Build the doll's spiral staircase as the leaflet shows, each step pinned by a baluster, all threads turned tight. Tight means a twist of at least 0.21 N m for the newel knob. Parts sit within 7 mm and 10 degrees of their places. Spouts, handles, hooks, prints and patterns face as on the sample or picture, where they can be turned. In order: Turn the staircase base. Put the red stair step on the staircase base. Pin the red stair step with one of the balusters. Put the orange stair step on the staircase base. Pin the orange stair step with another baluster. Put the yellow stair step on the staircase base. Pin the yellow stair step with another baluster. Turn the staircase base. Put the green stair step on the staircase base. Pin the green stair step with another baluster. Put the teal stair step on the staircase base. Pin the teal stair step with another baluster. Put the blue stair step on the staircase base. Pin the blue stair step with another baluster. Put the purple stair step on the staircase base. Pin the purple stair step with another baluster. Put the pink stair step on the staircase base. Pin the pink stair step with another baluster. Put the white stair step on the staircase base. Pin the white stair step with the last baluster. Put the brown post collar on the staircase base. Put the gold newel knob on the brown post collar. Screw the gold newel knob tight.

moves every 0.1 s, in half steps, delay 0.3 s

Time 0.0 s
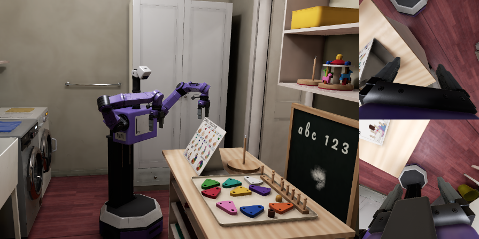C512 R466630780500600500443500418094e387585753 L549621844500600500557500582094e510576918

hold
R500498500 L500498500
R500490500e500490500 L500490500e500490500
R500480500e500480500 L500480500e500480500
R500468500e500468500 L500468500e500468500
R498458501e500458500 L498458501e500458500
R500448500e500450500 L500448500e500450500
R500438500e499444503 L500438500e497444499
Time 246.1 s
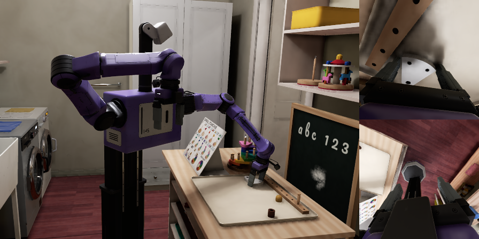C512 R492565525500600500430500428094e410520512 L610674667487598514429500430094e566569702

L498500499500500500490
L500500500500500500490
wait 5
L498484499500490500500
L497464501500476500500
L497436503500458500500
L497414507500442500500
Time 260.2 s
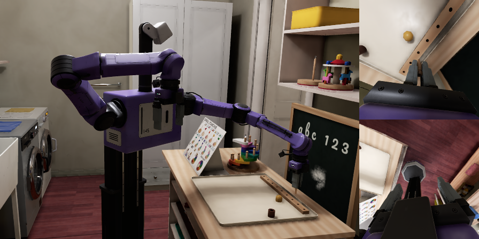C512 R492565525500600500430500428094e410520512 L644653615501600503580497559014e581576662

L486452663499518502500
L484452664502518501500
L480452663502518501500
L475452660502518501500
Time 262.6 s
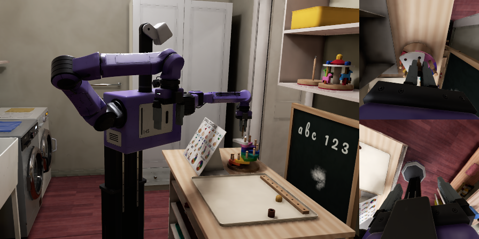C512 R492565525500600500430500428094e410520512 L606623755501600500600499503014e527568726

L500500500
hold
hold
hold
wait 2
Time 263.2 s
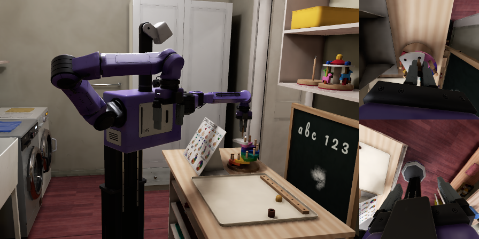C512 R492565525500600500430500428094e410520512 L606623755501600500600499503014e527568726

L500512500501500498500
L503524499499500497500
L503532499
L503528499
L498518499
L496506500
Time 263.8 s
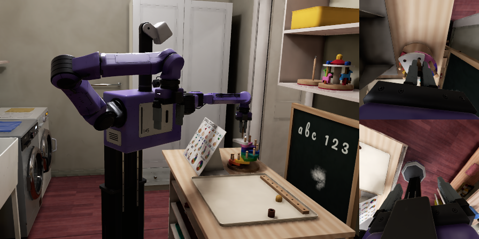C512 R492565525500600500430500428094e410520512 L606625755502600500600498503014e526569726

hold
L497504501
L499512502
L500522500
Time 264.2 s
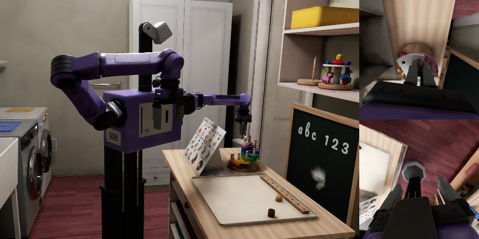C512 R492565525500600500430500428094e410520512 L606628755503600500600497503014e526570726

L500532500
L502536501
L502536501
L502534501
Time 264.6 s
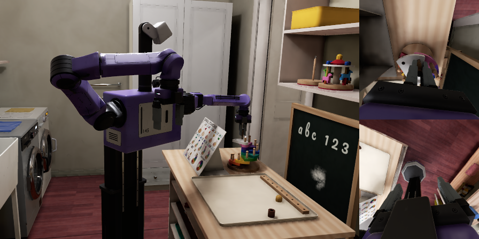C512 R492565525500600500430500428094e410520512 L606629755503600500600497503014e526570726

L502526501
hold
hold
hold
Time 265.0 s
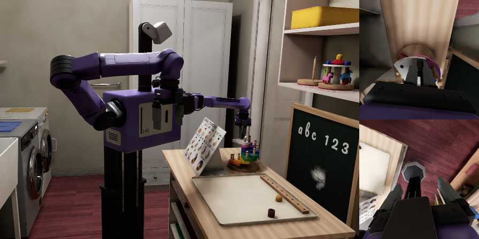C512 R492565525500600500430500428094e410520512 L606634755502600500600498503014e527571726

L502508501
L502502501
hold
L502502501500500500512
hold
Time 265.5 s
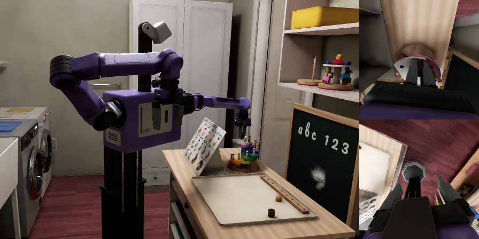C512 R492565525500600500430500428094e410520512 L606634755502600500600498503014e527572726

hold
hold
L500494500
L500478500
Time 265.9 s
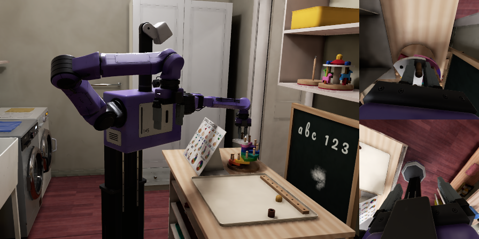C512 R492565525500600500430500428094e410520512 L606634755502600500600498503026e527571726

L499458497
L498430486e489484504
L499414464
L500424423500502500500
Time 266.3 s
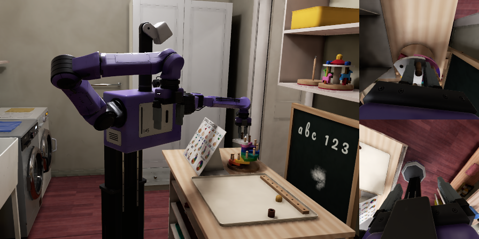C512 R492565525500600500430500428094e410520512 L606632755502600500600498503026e527571726

L501452379500504500500
L501486351499504502500
L501510340499504502500
L499526339
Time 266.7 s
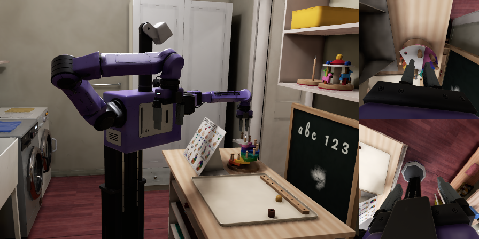C512 R492565525500600500430500428094e410520512 L606620747503600500600497502026e524567727

L499536339499502502500e514498498
L499540339499502502500
L501542340497504501500
L501540340497504501500
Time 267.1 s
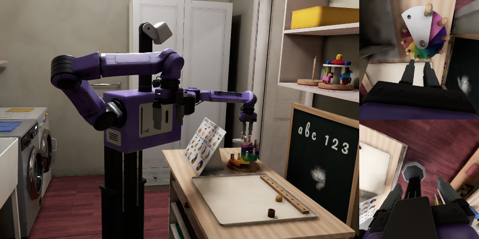C512 R492565525500600500430500428094e410520512 L606621721502600501600498500026e521564727

L500542342
L500540342499502502500
L499540343499502502526
L499540343
